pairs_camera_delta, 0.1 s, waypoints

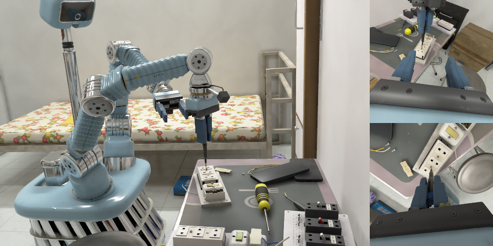R 56 43 1073, 7 96 27, -65 24 -72, 14. L -30 -24 1217, 31 54 -78, -95 15 -28, 61. Camera 474, -7 -96 -27

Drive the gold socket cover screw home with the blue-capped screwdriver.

R: position x=+0 y=+7 z=+2 rotation rx=+0.3 ry=+3.0 rz=+0.5 grip=-13 | L: position x=+0 y=+0 z=+1 rotation rx=-0.1 ry=+0.0 rz=+0.0
